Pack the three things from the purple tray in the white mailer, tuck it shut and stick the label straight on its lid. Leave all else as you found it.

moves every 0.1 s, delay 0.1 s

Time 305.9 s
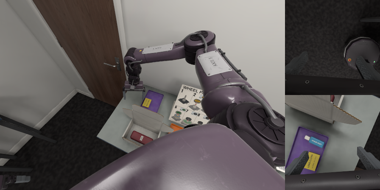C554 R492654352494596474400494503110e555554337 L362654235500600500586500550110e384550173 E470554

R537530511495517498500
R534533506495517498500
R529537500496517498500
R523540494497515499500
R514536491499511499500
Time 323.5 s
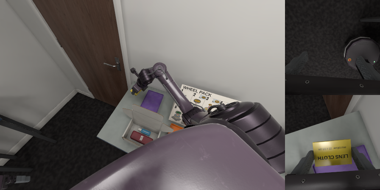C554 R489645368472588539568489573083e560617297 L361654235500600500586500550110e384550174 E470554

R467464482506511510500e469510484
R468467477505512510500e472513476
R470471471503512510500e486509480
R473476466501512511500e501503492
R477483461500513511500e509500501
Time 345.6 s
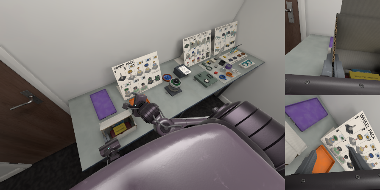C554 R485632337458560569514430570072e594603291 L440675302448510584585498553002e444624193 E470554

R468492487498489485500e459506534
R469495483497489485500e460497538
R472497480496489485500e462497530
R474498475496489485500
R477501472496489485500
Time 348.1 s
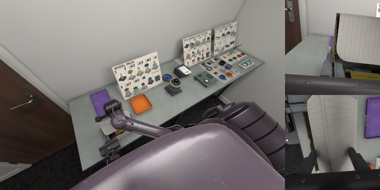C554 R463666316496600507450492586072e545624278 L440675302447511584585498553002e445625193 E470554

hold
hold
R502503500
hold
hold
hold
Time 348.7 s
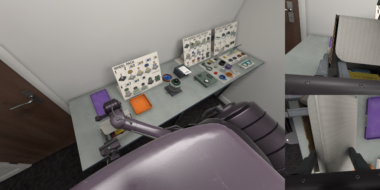C554 R463668317496600507449492586073e543624277 L440675302447510584585497553016e445625193 E470554

hold
L506499491
L512497481
L516496474e510496479
L517496473e512496478
R503504498502501501500 L515497476500500501500e511495481
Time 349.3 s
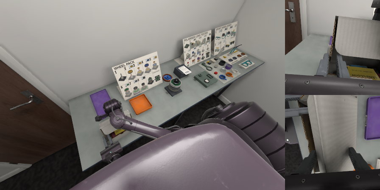C554 R463668317496600506449493586073e543624277 L446674294448511584585497553016e449623185 E470554

R504507496503500502500 L511497481e511495484
R505509495504500502500 L507498489
R505511494505500502500
R505511495505501502500
R505511495504501502500
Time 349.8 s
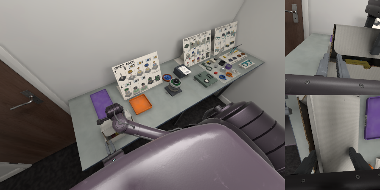C554 R464671315492599514450483585073e548625274 L449673287447510584585498553016e451621181 E470554

R504510496
R504509496499500499500
R503507497497500498500
R503505498494500497535
R503504498494500496500
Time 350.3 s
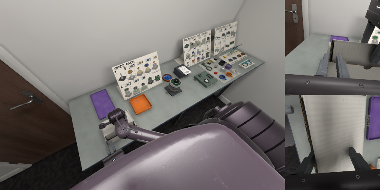C554 R465674314491598515450482585073e548626271 L449673287447510584585498553016e451622181 E470554

R504504497495501496500
R505505494495501497500
R506503492495500497500
R506503491
R506505491497500498500
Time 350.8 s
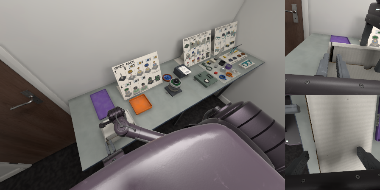C554 R467676311496600507449492586109e548626271 L449673287447510584585498553016e451621181 E470554

R505507493
R503510496
R502510497
R502510498
R502509499
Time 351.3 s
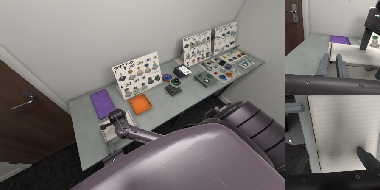C554 R468679309497600506450494586109e548626269 L450673287447510584585498553016e451621181 E470554

R502508498
L500500500
hold
hold
hold
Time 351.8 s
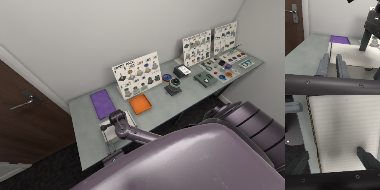C554 R467680309496600507450492586108e547626268 L449673288447510584585498553016e451622182 E470554

hold
hold
L500500501
hold
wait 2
R502495499 L495490503495503499484
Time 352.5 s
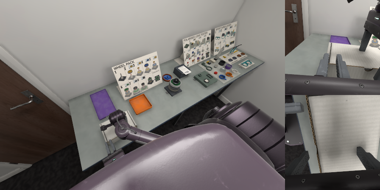C554 R467680309496600507450491586108e547626268 L449673288447510584585498553016e451622182 E470554

R502484500498500498460 L490480506490505498500
R503477505504500502460 L485475509486507497500
R507478507509500506460 L484473512484507497500
R511482509513500508500 L483470514484507498500
R513486513515500509460 L482469516484506498500
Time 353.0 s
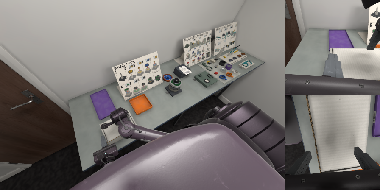C554 R471671311491598515450482585090e555625272 L443662293457532585590505543000e437617175 E470554

R513488514515500509460e527495502 L480468518484506497500
R513489514515500508460e526494500 L477468518484506497500
R512490513515500508460 L474470512485508498500
R511491512515500508465 L474472506487509497500e456477503
R510492510513501507500 L476478497490508498500e457469493
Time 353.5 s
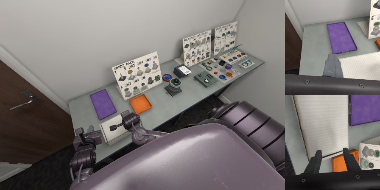C554 R477664320475586545457449574033e573621272 L428643301472559575596512526000e414609177 E470554

R508492508510500506500 L479485488493508498500e463463485
R508493507509500505500 L483490485494509498500e465458485
R509493507510500506500 L484494480495510498500e467453488
R509492508511500506500 L483497475496511497500
R510492508511500506500 L484500471496511496500
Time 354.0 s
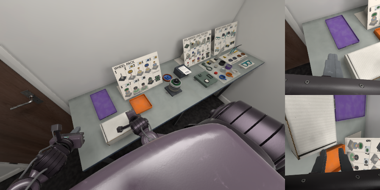C554 R481661324467574559463433564027e581618271 L418637294484567572599512510000e398591171 E470554

R508492507509500506500 L487500473496510497500
R507494506507500504500 L492500479498508498500
R506494506506501503500 L495500484499507498500e478424526
R506495504505501503500 L497501485499507498500e485432533
R506496504506500504500 L494500484499507499500e495446525
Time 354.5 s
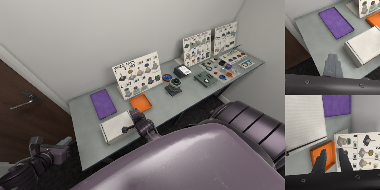C554 R485657328462561570470420552027e588614271 L412638281501571570599507492000e383544177 E470554

R507494505507500504500 L493501481499507499500e500456518
R511488507510500505500 L490503470498511498500
R515483511513500508500 L487505460497515497500
R518479513514500509500 L488505463498514498500
R521474516515500509500 L492505473498511498500
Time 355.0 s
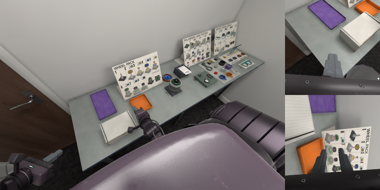C554 R491650334455540580480408535027e596608273 L406640265519573565596502471000e385521186 E470554

R525471518515500509500 L497504486498506499500
R528470520515500509500 L500501495
R525475518514500508500
R520482513512500506500 L502499500500500500500
R511491507507500504500
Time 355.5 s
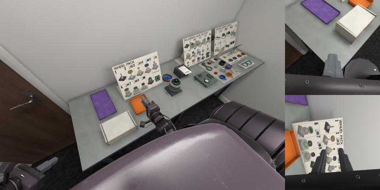C554 R503636343451511587494401510027e605598277 L405641261523574563594500465000e385520186 E470554

R504497502
R501500499501500500500
hold
hold
hold
hold
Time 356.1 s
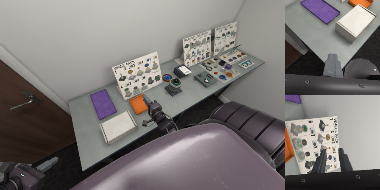C554 R504636344451508587496400507027e605598277 L405641261523574563594500465000e386520186 E470554

R501500500
R501500501 L502499499
hold
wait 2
B500498500
B501492500
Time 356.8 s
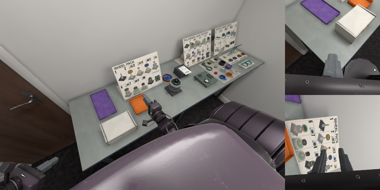C554 R504636344451508587496400507027e605598278 L405641261523574563594500465000e386520187 E470554

B502482501
R504500501 B503473501
B504465501
B506457501
B507451502
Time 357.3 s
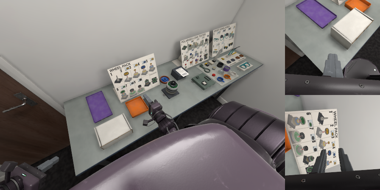C554 R505636345451508587496400507027e606598279 L406641262523574563594500465000e386520187 E470554

B507446502
B507442502
B507439502
L502499499 B507438502
B508438502
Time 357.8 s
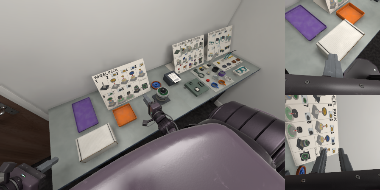C554 R505636344451508587496400507027e603598276 L405641262523574563594500465000e383520185 E470554

B508439502
B507442502
B506446502
B506452502
B505459501
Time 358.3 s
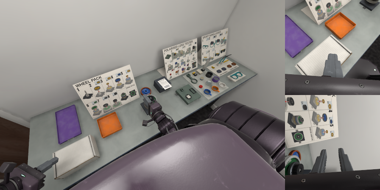C554 R504636344451508587496400507027e602598275 L405641261523574563594500466000e383520184 E470554

B504466501
B503474501
B502483501
B501492500
hold
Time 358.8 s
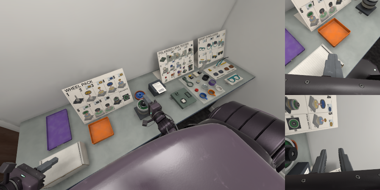C554 R504636343451508587496400507027e603598276 L405641261523574563594501466000e384520185 E470554

hold
hold
hold
hold
R511509507
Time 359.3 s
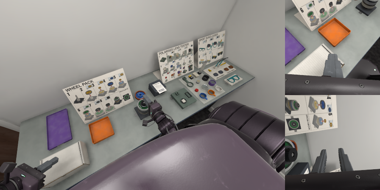C554 R505636344451508587496400507027e605598278 L405641261523574563594500465000e386520187 E470554

R520518514
R527527519
R531532523
R533534525
R535533526
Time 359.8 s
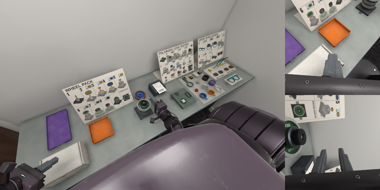C554 R517649354451508587496400507027e606596279 L405641261523574563594500465000e386520186 E470554

R535531525499501500500
R536531525
R537530525
R537530524
R537530524
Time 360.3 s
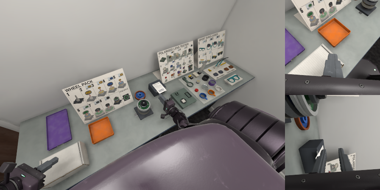C554 R538668369451508587496400507027e602600280 L405641261523574563594500465000e385520186 E470554

R536530522
R529525519
R520518515
R511510508
hold
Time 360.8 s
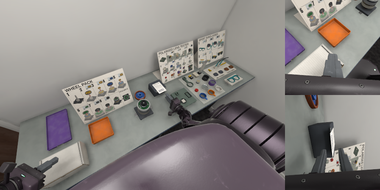C554 R551680379451508587496400507027e594607281 L405641261523574563594500465000e385520186 E470554

hold
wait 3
R500499499
hold
R500499499
hold
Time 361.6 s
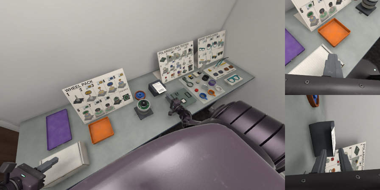C554 R551680379452509587496400508027e594608281 L405641261523574563594500465000e386520186 E470554

hold
R494500510
R488500520
R486500523
R488501521
R490501517
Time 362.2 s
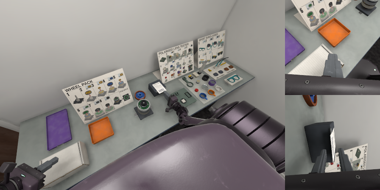C554 R546680387451508587496400507027e589610285 L405641261523574563594500466000e385520186 E470554

R493500513500499500500
R496499507
hold
hold
R501500499500500500474
hold
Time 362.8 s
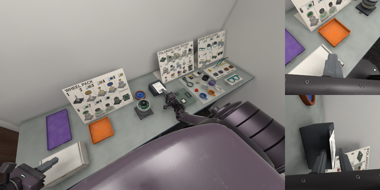C554 R544681392451508587496400507027e585611288 L405641261523574563594500465000e386520186 E470554

hold
hold
hold
hold
hold
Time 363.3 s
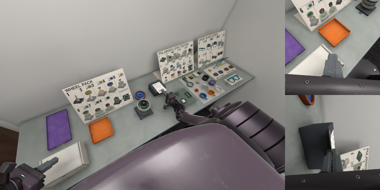C554 R544680393451508587496400507000e585611289 L405641261523574563594500465000e386520186 E470554

hold
R500489499
R500476500
R499468498
R498467493500500500500
R493468482e527474500
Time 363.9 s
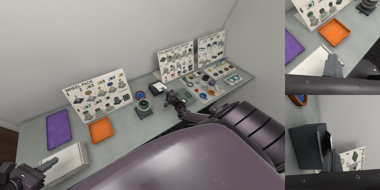C554 R543672392451509587496400508000e593605288 L405641261523574563594500465000e386520186 E470554

R488472470
R486476462
R485479458
R485480457
R485480457
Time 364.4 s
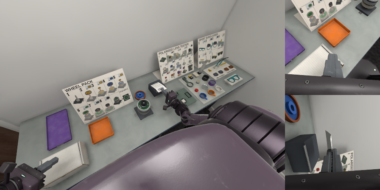C554 R536657374451509587496400508000e608591285 L405641261523574563594500465000e385520186 E470554

R485480457
R485480457
R485480458
R485480458
R485480457
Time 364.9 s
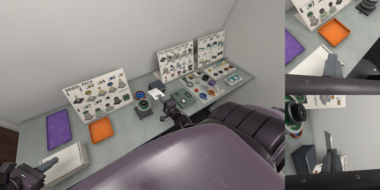C554 R529647353451509587496400508000e612586282 L405641261523574563594500465000e385520186 E470554

R485481458
R487483463501499500500
R490486470
R495492483
hold
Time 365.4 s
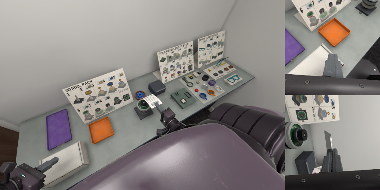C554 R521637331450509586495400508000e613586276 L405641262523574563594500465000e386520187 E470554

hold
hold
B500501500
B499505500
B497512500
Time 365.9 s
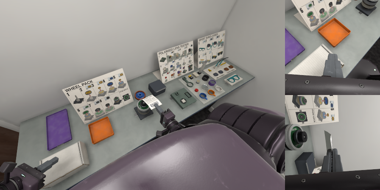C554 R521637331450509586495400507000e613586275 L405641261523574563594500466000e385520186 E470554

B495520500
R497498496500500500500 B493528500
B492536499
R498498497 B490543499
B488548499
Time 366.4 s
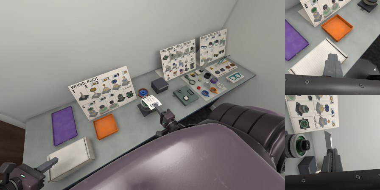C554 R520637330450509586496400508000e610586273 L404641261523574563594501466000e383520184 E470554

B487552500
B487556499
B487558499
B486559499
B486559500
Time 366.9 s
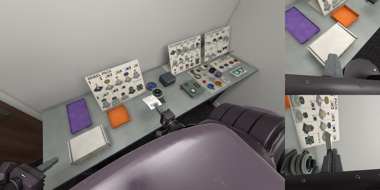C554 R521637331450509586496400508000e611586274 L405641261523574563594500466000e383520184 E470554

B486558499
B487556499
B487552499
B488547500
B490541500
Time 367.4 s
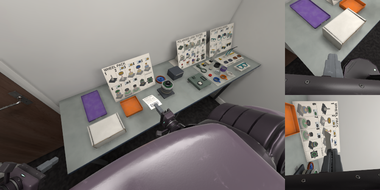C554 R521637331450509586495400508000e612586275 L405641262523574563594500465000e384520185 E470554

B492535499
B494528499
B495520500
B497512500
hold
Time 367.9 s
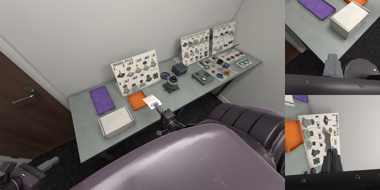C554 R521637332450509586495400508000e614586277 L406641262523574563594500465000e386520187 E470554

hold
hold
hold
hold
hold
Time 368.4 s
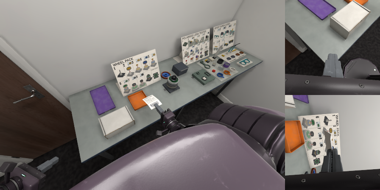C554 R520637331450509586496400508000e613586276 L405641261523574563594500466000e385520186 E470554

hold
hold
hold
R490504497 L507506510502499500500
R478510494 L513513520503498499500
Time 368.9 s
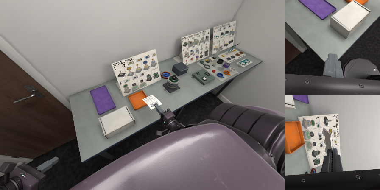C554 R521637331450509586496400508000e613586276 L405641262523574563594500465000e386520187 E470554

R471514492 L515518524504498499500
R470515491 L515519526504498499500
R471515491 L514519525503498500500
R475514493 L511515520503498500500
R480512495 L510512517502498500500
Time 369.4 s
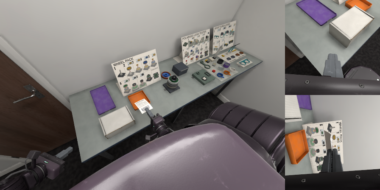C554 R506644327450509586496400508000e604601268 L413651275522570568595501469000e384550174 E470554

R482511495 L511511518502499500500
R480511496 L513512520502499499500
R471514495 L516516528502498499500
R462519492 L519519537
R457520490 L520512542498501500500
